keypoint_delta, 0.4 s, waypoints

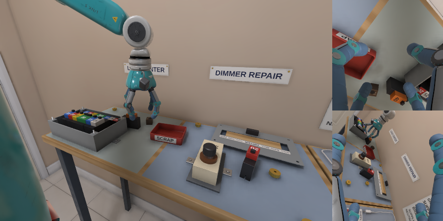R 400 -16 -51, -64 7 76, 76 -4 64, 126, tips 0 -73 123, 72 0 123, 0 72 123, -72 0 123. L -74 169 411, -3 100 2, -51 0 -86, 70, tips 0 41 123, 42 0 123, 0 -42 123, -42 0 123. Base. Head 48 22. Camera 1150, 0 37 93, 100 0 0

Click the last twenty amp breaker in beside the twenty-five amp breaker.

R500500500500500500500500500 L618515472536496476542499462t500500500i500500500m500500500r500500500
